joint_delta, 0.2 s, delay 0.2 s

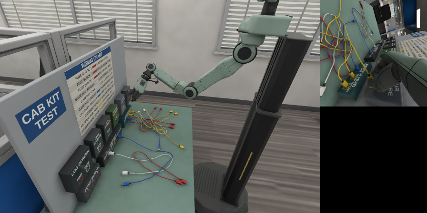R joints 4 35 78 47 -94 -112, 743 109 178, 55 18 -82, -31 95 0, 1, tips 21 42 149, 21 71 151, 8 54 75, -13 52 67. Torso joints 696. Base. Camera 145 1074 816, 31 -79 -53, -92 -39 4

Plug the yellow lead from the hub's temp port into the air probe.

R497511479498509495499t502519493i503480493m500500499r500500499 B500500500
